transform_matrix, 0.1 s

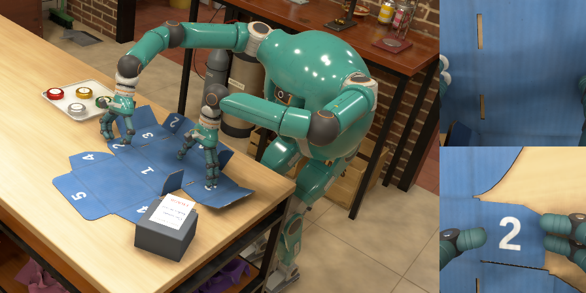R 724 -162 815, 30 24 -92, 9 -97 -22, 48, tips 0 -32 130, 12 31 130, -12 35 133. L 592 70 817, 17 1 -99, 1 -100 -1, 126, tips 0 75 145, 12 -74 146, -12 -75 146. Base. Camera 1459 979 1716, -61 -58 -54, -75 64 15
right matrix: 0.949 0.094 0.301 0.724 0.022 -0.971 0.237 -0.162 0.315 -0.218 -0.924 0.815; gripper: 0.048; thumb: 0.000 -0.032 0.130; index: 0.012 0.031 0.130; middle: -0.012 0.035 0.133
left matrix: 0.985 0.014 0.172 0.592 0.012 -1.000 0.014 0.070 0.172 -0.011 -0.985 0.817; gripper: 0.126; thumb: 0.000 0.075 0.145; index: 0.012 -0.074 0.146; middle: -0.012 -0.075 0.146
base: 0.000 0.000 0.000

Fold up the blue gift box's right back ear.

right matrix: 0.948 0.087 0.307 0.725 0.019 -0.976 0.218 -0.157 0.318 -0.201 -0.926 0.821; gripper: 0.044; thumb: 0.000 -0.033 0.130; index: 0.012 0.031 0.131; middle: -0.012 0.028 0.131
left matrix: 0.986 0.007 0.168 0.592 0.005 -1.000 0.010 0.070 0.168 -0.009 -0.986 0.809; gripper: 0.118; thumb: 0.000 0.070 0.148; middle: -0.012 -0.058 0.151
